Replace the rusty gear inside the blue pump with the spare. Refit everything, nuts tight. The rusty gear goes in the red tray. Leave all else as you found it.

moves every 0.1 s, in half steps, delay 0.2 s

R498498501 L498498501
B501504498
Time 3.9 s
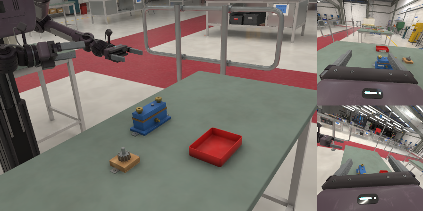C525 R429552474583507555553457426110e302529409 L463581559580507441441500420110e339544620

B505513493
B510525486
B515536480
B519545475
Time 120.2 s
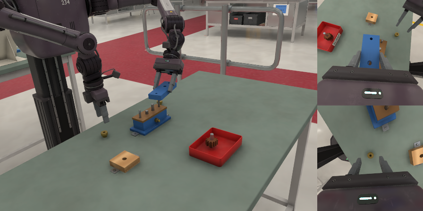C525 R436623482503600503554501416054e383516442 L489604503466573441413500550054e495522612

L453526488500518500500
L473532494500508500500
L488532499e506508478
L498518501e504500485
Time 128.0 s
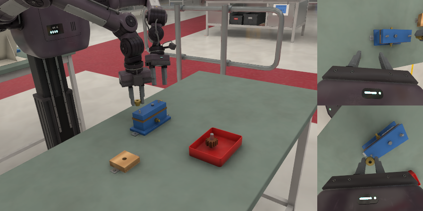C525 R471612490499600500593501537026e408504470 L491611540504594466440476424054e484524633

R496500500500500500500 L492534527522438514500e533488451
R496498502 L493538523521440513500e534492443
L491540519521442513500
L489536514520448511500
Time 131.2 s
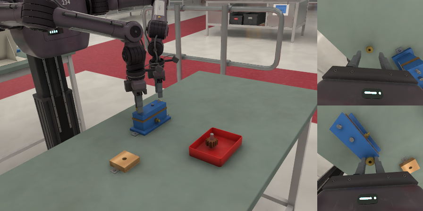C525 R471617490500600500499500400026e407521464 L489626549500600500520500402054e494523614

R497502499500606500500e503502503
R497502499499606498500e502504504 Le503500497
R497502499500606500500e502502505
R497502499500606500500e503500503
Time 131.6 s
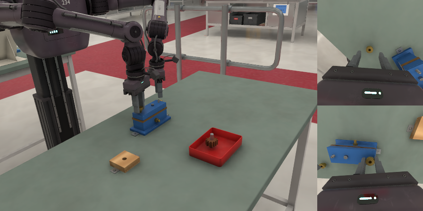C525 R471617490500600500435500424026e407521463 L489626549500600500520500402054e494523614

R497502499500606500500e503500503
R497502499500606500500e503508503 Le504496494
R497502499500604500500
R497502499500604500500e502508504
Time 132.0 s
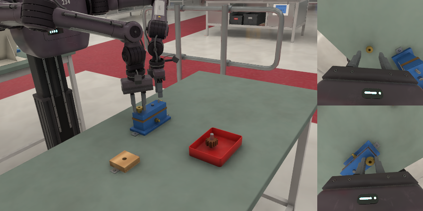C525 R471617490500600500400500493026e407521463 L489626549500600500520500402054e494523614

R497502499500606500500e505494507 Le503500497
R497502499500606500500e504494505
R497502499500604500500
R496502500500606500500
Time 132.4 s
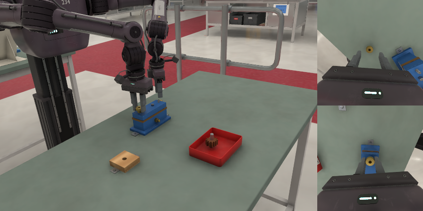C525 R471617490500600500425500566026e407521463 L489626549500600500520500402054e494523614

R496502500500606500500
R496504500500604500511e506486508
R496504500500604500500e509464511
R496504500500598500500
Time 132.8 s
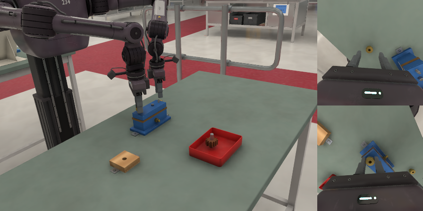C525 R471617490500600500494500600026e406523463 L489626548500600500520500402054e494523614

R496504500500562500500
R496504500500522500500
R497500499500504500500
hold
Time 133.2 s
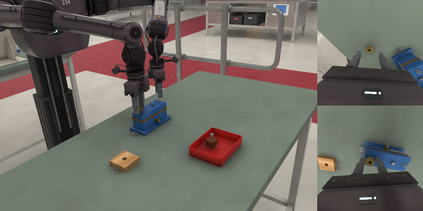C525 R471618490500600500540500592037e406523463 L489626548500600500520500402054e494524614

hold
hold
hold
R497498499500454500500e506486508
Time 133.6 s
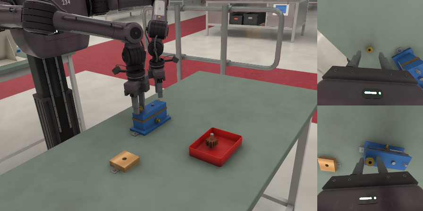C525 R471618490500600500540500592037e407523463 L489626549500600500520500402054e494524614

R496498500500408500500
R496498502500394500500e509470516
R496498502500394500500
R496498502500392500500
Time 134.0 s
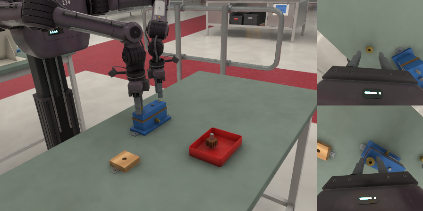C525 R471618490500600500477500597037e407518464 L489626549500600500520500402054e494523614

R496498500500392500500e506468519
R497498499500392500500
R497498499500392500500e504480514
R497498499500392500500e503494507
